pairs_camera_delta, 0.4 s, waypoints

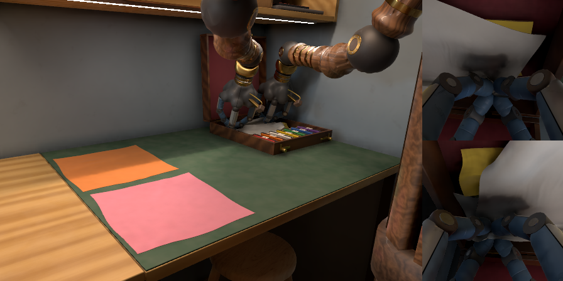R 220 -90 1347, -20 76 62, -96 -27 2, 9, tips 0 -16 176, 12 -1 175, -1 13 175, -11 1 174. L 77 -61 1239, -15 75 65, -20 62 -76, 5, tips 0 15 176, 12 0 175, 1 -10 174, -13 -1 175. Base. Camera 324, 3 -96 -28

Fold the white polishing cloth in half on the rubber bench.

R: position x=+2 y=-1 z=+7 rotation rx=+1.3 ry=+1.9 rz=-1.8 grip=-9 thumb thumb_x=+0 thumb_y=+4 thumb_z=-2 index index_x=-5 index_y=+1 index_z=-3 middle middle_x=+1 middle_y=-7 middle_z=-4 ring ring_x=+2 ring_y=+0 ring_z=-2 | L: position x=+2 y=+0 z=+7 rotation rx=+0.0 ry=-0.6 rz=+0.2 grip=-5 thumb thumb_x=+0 thumb_y=-3 thumb_z=-1 index index_x=-5 index_y=+0 index_z=-3 middle middle_x=-1 middle_y=+4 middle_z=-2 ring ring_x=+6 ring_y=+1 ring_z=-3 | base forward=+0 left=+0 turn_left=+0.0
